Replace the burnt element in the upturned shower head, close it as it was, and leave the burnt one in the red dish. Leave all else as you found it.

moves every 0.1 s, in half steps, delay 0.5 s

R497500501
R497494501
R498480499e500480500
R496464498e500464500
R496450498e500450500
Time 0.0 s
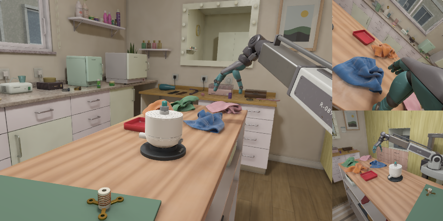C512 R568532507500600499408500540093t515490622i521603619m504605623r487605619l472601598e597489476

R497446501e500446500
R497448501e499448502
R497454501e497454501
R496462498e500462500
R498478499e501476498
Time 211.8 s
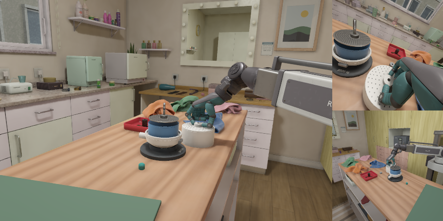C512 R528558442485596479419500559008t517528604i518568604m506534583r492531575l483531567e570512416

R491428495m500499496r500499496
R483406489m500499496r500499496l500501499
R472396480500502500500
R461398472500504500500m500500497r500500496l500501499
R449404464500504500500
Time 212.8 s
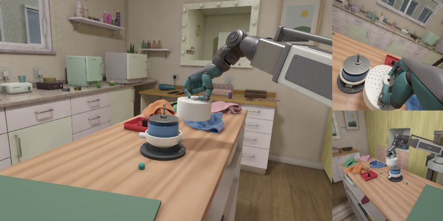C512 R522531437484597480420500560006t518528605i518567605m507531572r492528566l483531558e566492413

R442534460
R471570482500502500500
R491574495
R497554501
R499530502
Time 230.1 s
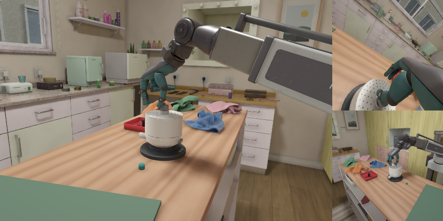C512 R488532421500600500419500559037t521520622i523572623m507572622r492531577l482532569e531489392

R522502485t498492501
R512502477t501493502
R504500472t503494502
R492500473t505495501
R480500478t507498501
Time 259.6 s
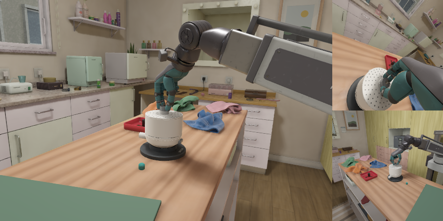C512 R497534419499600501447499585021t515529621i524565623m506565622r492529568l483531560e534491382

Rt502505499r499501501l501500503
Rr499501503l501500505
R499500502498508499500t502507498m500498499l501500505
R499502502498546499500t502511497i499494499m500496499r500500499l501500502
R497502501499580502500i499493499r500500496l501500499
R497500501502564501500t502513496i499492499m499495499l501500498
R497500501500528500500r500500496l501500498
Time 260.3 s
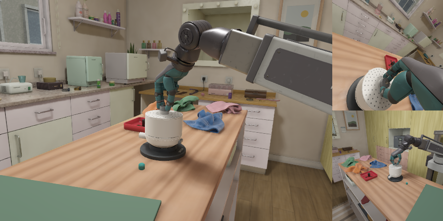C512 R497534419499600501447499585022t515528622i524565623m507566623r492529565l483531557e534491382

Rt502510497i499494499m500496499
Rt502508498i500496499m500498499
Rt502506498i500497499m500499499r499500499l501500502
Rt502505499r499500501l501500504
Rt501504499i499498499m500499499r499500503l500500505
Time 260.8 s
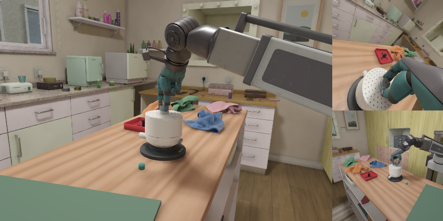C512 R497534419499600500483499598022t515528622i523565623m506565623r492529566l483531559e526491378

Rt501507498i499496499m500498499r500500504l500501505
Rt502512497i499493499m500495499r500500501l501501503
Rt503518494i499490498m500492498r500500498l501500500
R499500502500508500500t503521493i498488498m500491497r500500496l501500498
R499500502500546500500t503519494i498489498l501500497
R496500503500580500500t502515495i498491498m500494498r500500496l501500497
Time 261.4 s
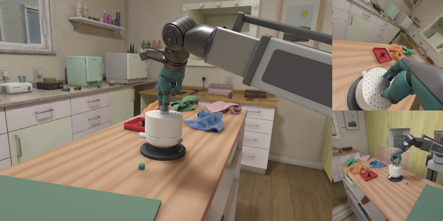C512 R497534419499600500485500599023t515528622i524565623m506566622r492529567l483530560e525491378

R496500503500564500500t502511497i499493499m500495499r500500496
Rt502509497i499496499m500497499
Rt503507498i500497499m500497499r499500498l501500501
Rt503506499i500498500m500498499r499500501l501500503
Rt502505499r499501503l501500505
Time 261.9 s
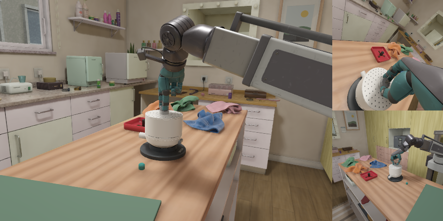C512 R497534419499600500498500600021t515529622i524565623m506565623r492529567l483531560e522491378

Rt502504499r500501504l501501506
R499500502500502500500t502503499i499498499m500499499r500501504l500501506
Ri499499500m500499500r500500504l500501505
Rr499500503l500501504
Rt502505499i500498500m500498500l500500503
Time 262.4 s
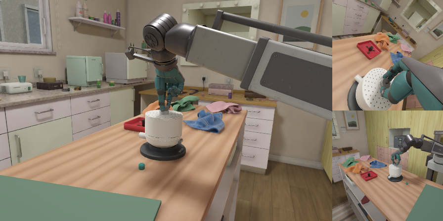C512 R497534419499600500525500597022t514528622i524564623m506566623r492529565l483531558e515490378

R499500502498508499500t502507498i500497499m500497499r500500499l501500501
R499502502498544499500r500500498l501500499
R498502504500578500500t501505499
R496500503500564500500t501508498i499496499m500497499r500500497
R497500501500528500500t502513497i499494499m499494498r500499496l501500498
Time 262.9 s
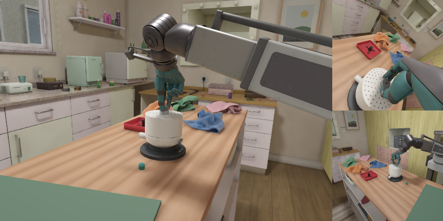C512 R497534419499600501526500597023t515527622i524565623m506566623r492530572l482531565e514490378

Rt504518494i499492499m499491497r500499496l501500497
Rt504518494i499491498r500499496l501500496
Rt503515495i499492498m500492497r500499496l501500496
Rt502511497i499494499m500494498r500499496l501500497
Rt502508498i499496500m500496499r500500496l501500498
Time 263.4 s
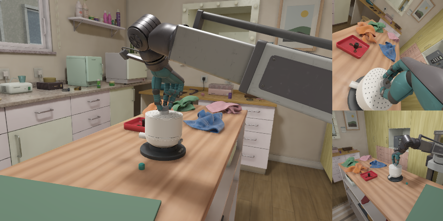C512 R497535419499600500560500580022t514528622i524564623m506566623r492530572l482531564e505490382

Rt502506499i499497500m500497499l501500500
R499500502t502505499r500501500l501500502
Rt502504499i499498500m500498499r499501502l501500504
R499500502t501503499i499499500l500500502
Rt500501500i500499500m500499500r500500499l500500499
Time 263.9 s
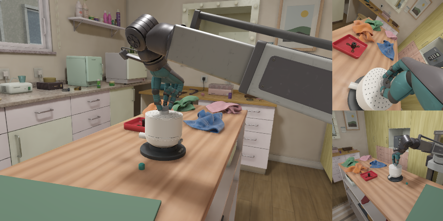C512 R497535419500600500562500578020t515529622i524564623m506565623r492529567l483531559e504490382

R499498502t500501500i501500500m500500501
Rt500499500i500501500m500501500
R499498502500494500500
R499500502500456500500i500502500m500502499
R500502500500414500500t500497500i500503500m500503500
R501502498500392500500t500494500i500508500m500506500r500500503l500500502
R500502500501386498500m500504500r500500505l499501505
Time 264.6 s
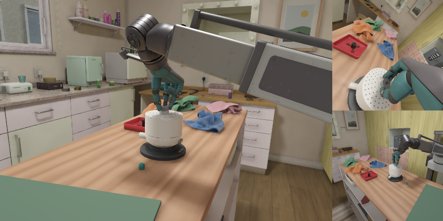C512 R497534419500600500562500579023t515527622i524564623m506566623r492529567l483531559e504490383

R502500501502386501500t500498500r499499506l500501506
R502500501502386501500i500501500r499502508l500501507
R502500501502386501500r499502507l500501506
R499500502502386501500l500500503
R501500503499388502500l500501502
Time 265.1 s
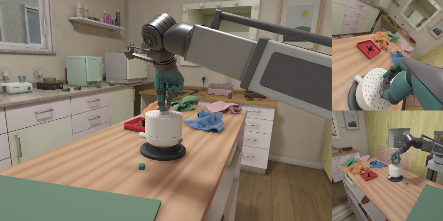C512 R497534419500600499517501599030t515524622i524568624m506570623r492529566l483531558e517490378

R501500503499386502500t500503500i500497500m500498500r500501501l500500504
R501500503499386502500t500504499i500496499l500500503
R499500502499394502500t500507498i499495499m500497499r500499497l501499499
R499500502499430502500t500501500i500500499m500499500r500499500l500500501
Ri500501500r500500501
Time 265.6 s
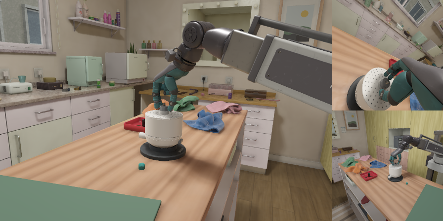C512 R497534419501600500425500566035t515522622i524573623m506572623r491531577l482532567e538491387

R499500502r500501501
R499500502498500499500t500501500m500499500
Rt500504500i500497500m500496500
Ri500496500
Rt500501500i500498500m500499500
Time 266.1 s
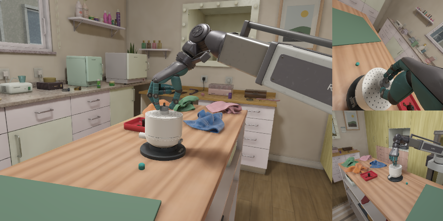C512 R497534419499600501401499484027t515527621i523568623m506570622r491531577l482532568e540490408

Rt500504499m500499500r500499498l501500499
Rr500499496l501500497
R497500501500508500500t500505499i500498500m500498500
R498500499500544500500m500498499r500499496l501499497
R498502499500582500500r500499496l501500497
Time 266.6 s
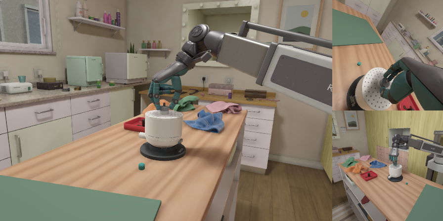C512 R497534419499600500402499482024t515528622i524568623m506567623r491532578l482532570e540490409

R498502499500604500500t501504499r500499496
R497500501500604500500t503504499r500499496l501500498
R497498501501568503500
hold
Rt504505499r500500498
Rt504506499l501500500
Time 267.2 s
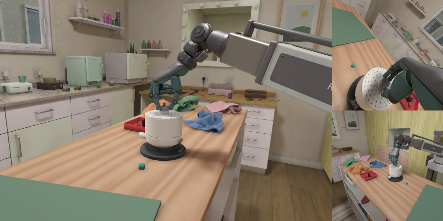C512 R497534419500600500401500511023t514529622i524567623m506566623r492530574l482531566e541491401

Rr500500498
Rt505506499r500500498
Rl501500500
hold
hold
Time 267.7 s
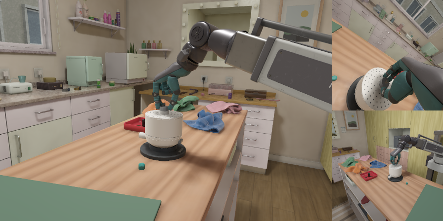C512 R497534419499600500417499556022t513529622i524567623m506566622r492530571l483531563e540491390

R496502500498546499500t505510497i499496499m500496499r499500497l501500499
R496502500498584499500t506513496i499494499m500495499r500500496l501500498
R496500498502568501500r500499496l501500497
R496500500502530501500t506514496i499494499m500495499r500499496l501500497
Rt506513497i499495499r499500496
Rt506510497i499496499m500496499l500500498
Rt506508498i499497499m500498499
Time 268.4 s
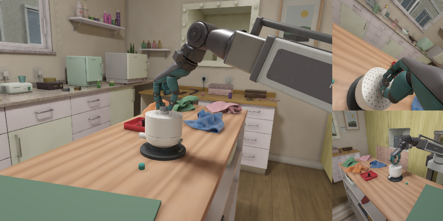C512 R498534419500600499430500572021t513529622i524566623m506565622r492529569l483531562e539491388

Rt505506498i499498499l501500501
Rt504505499i499499500m500499500r500501501l501500503
Rr500501503l501501505
Rt504510498i499497500m500497499
Rt504512496i499495499m500495498r500500499l501500501
R499502502500508500500t503508498i500497500m500497499r500500497l501500499
R497502501498546499500t503506498i500499499m500498499r500500498l501500500
